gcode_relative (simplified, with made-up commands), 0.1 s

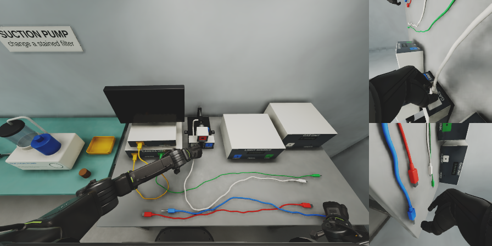R 214 -621 904, -13 -75 -64, 99 -17 -1, 15, tips 12 20 104, 13 59 105, 5 36 62, -8 34 56, -18 33 50. L 518 -55 897, 74 5 -67, 2 100 10, 3, tips 12 -29 104, 13 -51 105, 6 -38 53, -9 -35 47, -18 -35 43. Base. Head 0 50. Camera 129 -3 1589, 64 0 -76, 0 -100 0

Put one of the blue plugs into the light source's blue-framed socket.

T1 G91 G1 X0.0 Y0.0 Z0.0 A0.0 B0.0 C0.0 S15.2
T2 G91 G1 X1.2 Y0.0 Z0.0 A0.0 B0.0 C0.0 S0.0
